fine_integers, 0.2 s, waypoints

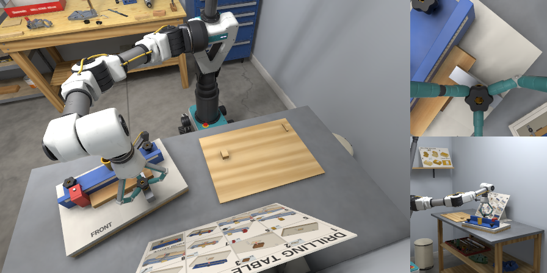R 658 -465 68, -2 1 -100, 96 29 -2, 29, tips 0 -20 166, 19 10 166, -19 11 166. Base. Camera 963 -365 654, -57 20 -79, 36 93 -2
65788,-46521,6818,-18551,-25078,140,2897,0,-2012,16618,1894,964,16612,-1850,1052,16632,0,0,0

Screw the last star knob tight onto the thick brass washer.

65807,-46556,6953,-18590,-25087,136,1392,0,-1557,16407,1310,649,16368,-1379,666,16437,0,-1,-1
